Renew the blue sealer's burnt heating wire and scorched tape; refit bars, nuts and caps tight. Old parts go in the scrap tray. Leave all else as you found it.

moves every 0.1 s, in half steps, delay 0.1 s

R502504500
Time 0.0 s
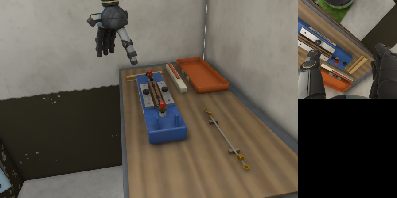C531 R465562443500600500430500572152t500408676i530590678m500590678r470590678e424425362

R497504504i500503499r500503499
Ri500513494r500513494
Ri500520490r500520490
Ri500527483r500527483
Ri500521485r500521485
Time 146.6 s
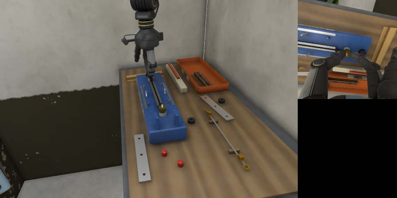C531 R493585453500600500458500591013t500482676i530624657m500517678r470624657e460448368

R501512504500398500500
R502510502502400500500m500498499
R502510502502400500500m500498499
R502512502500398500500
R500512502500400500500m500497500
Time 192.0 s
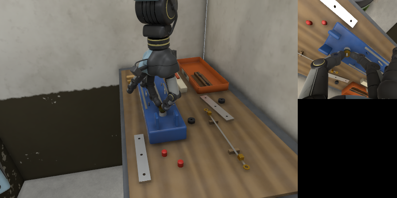C531 R503585385500600500420500561012t500482676i530624657m500517678r470625657e462432321

R500512502500398500500
R502512500500398502500m500497499
R502512500500398502500
R502512500500398502500
R500506502502422500500
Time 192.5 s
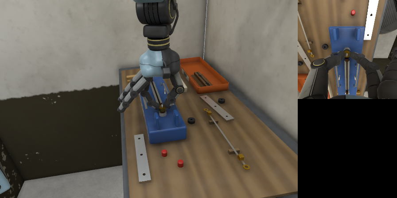C531 R503585385500600500404500473012t500481676i530624657m500517678r470625657e470438310

R500496502502462500500
R500494502
Rm500499500
Rt500501499m500501500
Rm500502500
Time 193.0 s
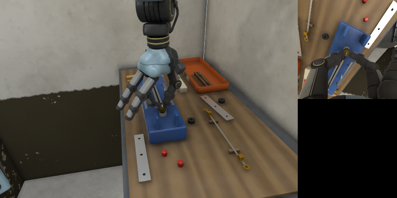C531 R503584385500600501414500449011t500480677i530624657m500515678r470625657e470439307

hold
R501502504500526502500
R501504504500566502500
R501504504498592500500
R501502504498600500500
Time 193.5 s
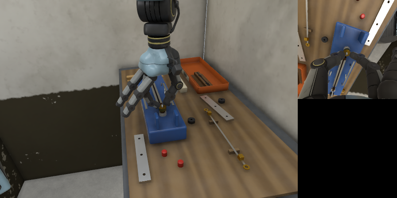C531 R503584385500600501402500478012t500481676i530624657m500516678r470625657e467436312

R503502505500600500500
R504502503500600500500
R501502504500600500500
R501502504500600500500
R504504503500598500500
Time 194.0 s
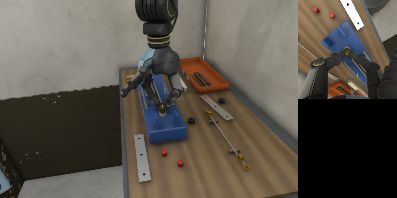C531 R503584386500600501424500565012t500481676i530624657m500516678r470625657e458431324

R504504503500598502500e467482525
R504502503500600502500
R504502503500600500500
R504502503498600500500
R502504500498600500500
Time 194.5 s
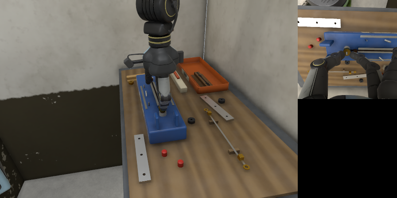C531 R503584386500600501507499600012t500481676i530624657m500516678r470625657e452428333

R504504501500600500500
R502502500500598500500
R504502501500598500500
R502504500500600500500e471490517
R502504500500600500500
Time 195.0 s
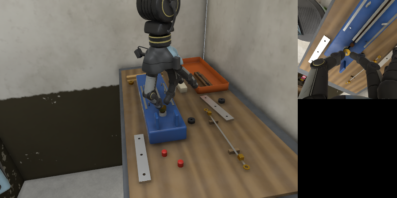C531 R504583386500600500584500554012t500481676i530624657m500516678r470625657e447427341

R502504500500600500500
R502504500500600500500
R500504500500598500500
R500502498500598500500
R500502500500600500500
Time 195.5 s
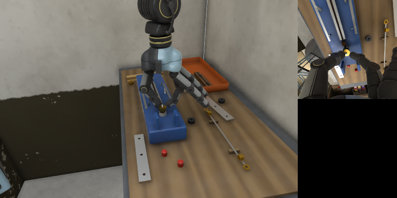C531 R504584385500600500594500466012t500481676i530624657m500516678r470625657e441427349

R500502500500600500500
R500504500498600500500
R500504502498600500500e473496518
R500504502500598500500
R500502500500598500500
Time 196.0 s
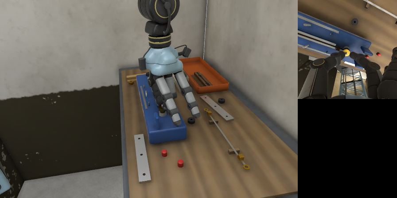C531 R503584385500600500528500404012t500481676i530624657m500516678r470625657e436428357

R500502502500600500500
R499504504500600500500
R500504502500600500500
R500504502500600500500
R499504504500592500500
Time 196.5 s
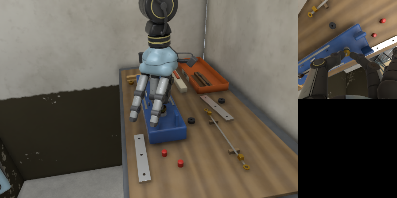C531 R503583385500600501440500420012t500481676i530624657m500516678r470625657e430430366

R502512502500558500500
R502520500498514500500
R502518500498462500500
R502508500500420500500
R502510498500400502500m500500501
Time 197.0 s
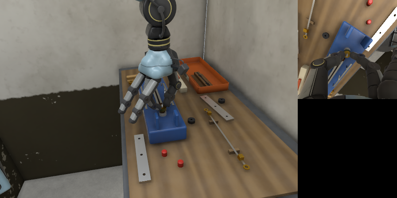C531 R503585385500600500428500431012t500482675i530624657m500517677r470625657e431430367

R502510500498396502500
R502508502498396502500
R500508502500396502500t500500501m500499500
R500510500500398500500
R500510500500398500500
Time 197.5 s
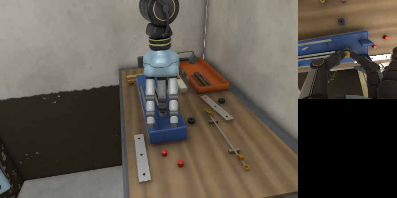C531 R504585385500600500512500401013t500481676i530624657m500517678r470625657e437428358

R500510500498396502500m500499500
R502510500498396502500e522490455
R502510500498398500500
R502510500500398500500
R502510500500398500500
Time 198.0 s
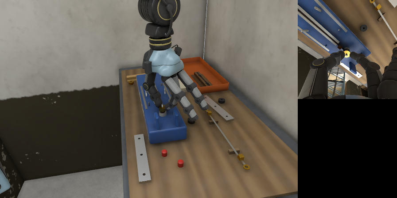C531 R504585386500600500587500450013t500481676i530624657m500517678r470625657e443428349

R502510500498396500500t500501500
R502510500498396500500
R502510502498398500500
R504510501500398500500m500498499
R502510502500398500500
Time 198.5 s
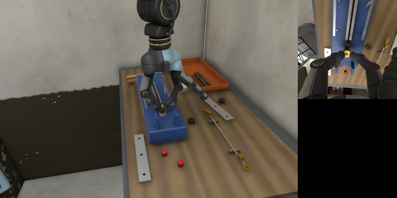C531 R503585386500600500592500540013t500481676i530624657m500517678r470625657e449428341

R502510502500398500500
R502510502500396500500t500501501
R502510502500396500500
R502510502500398498500
R502510502502398500500e518502450
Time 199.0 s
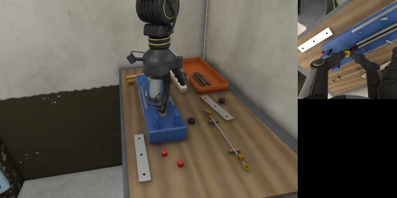C531 R503585386500600499523501597012t500481676i530624657m500517678r470625657e454429333

R502510502502396500500e523504449
R504510503502396500500e520506451
R502510502500398500500e520506455
R502510502500398500500
R502510502502396500500m500497499
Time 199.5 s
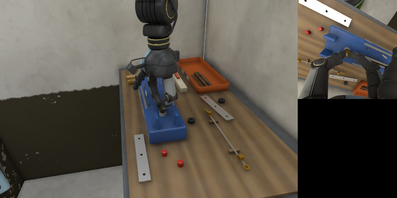C531 R503585386500600499436501577012t500482676i530624657m500517678r470625657e461432322

R500510502502396500500
R500510502502398500500
R502510502500398500500
R502512502500398500500t500499500
R500510502500396502500
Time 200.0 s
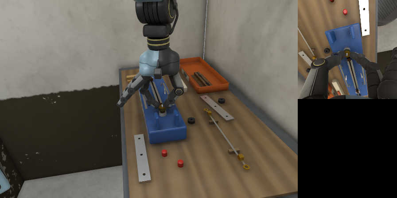C531 R503585385501600500400501495012t500482676i530624657m500517678r470625657e469437311

R500506502500416502500
R502498502500454500500
R501492504
Rm500499500
R502500500m500501501
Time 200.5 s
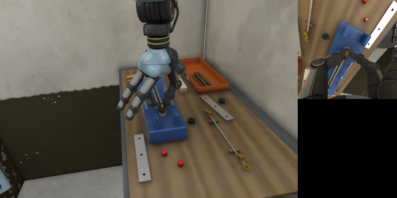C531 R503583385500600500414500449011t500481676i530624657m500515677r470625657e471439306

Rm500502501
hold
R502504502500518502500
R501504504500558502500e474478512
R501502504500588500500
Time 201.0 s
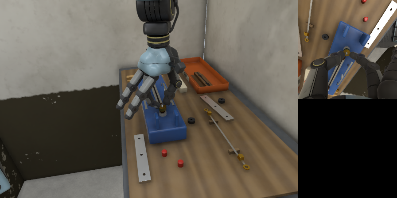C531 R503583385500600500409500458012t500481676i530624657m500516678r470625657e470438307

R501502506500598500500
R501502504500600500500
R503504505500600500500
R501502504500600500500
R503502505500600500500
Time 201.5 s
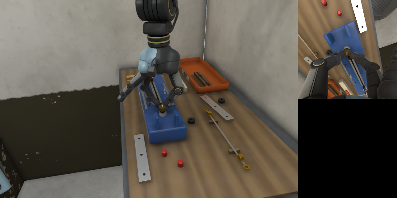C531 R503583386500600501411500547012t500481676i530624657m500516678r470625657e461432319

R504504503500598500500
R504504503500598500500
R502502502500600502500e467482525
R504502503500600502500
R504504501500598500500
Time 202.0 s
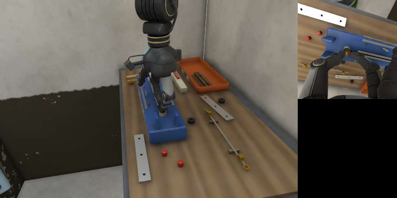C531 R503583386500600500484500599012t500481676i530624657m500516678r470625657e455429329

R504504501498598500500
R502502500498600500500
R504502501500600500500
R502504500500598500500
R502504500500598500500
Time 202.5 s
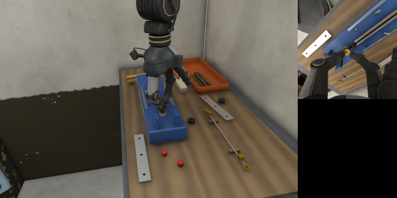C531 R504583386500600500569500572012t500481676i530624657m500516678r470625657e449427338

R502504500500600500500
R502502500500600500500e471490515
R502502500500598500500
R502504500500598500500
R500504500500600500500
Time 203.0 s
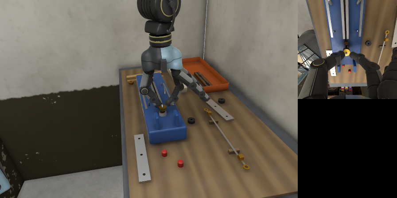C531 R504583385500600500599500488012t500481676i530624657m500516678r470625657e444427345

R500504500500600500500
R500502500500598500500
R500502500498598500500
R500504502498600500500
R500504502500600500500
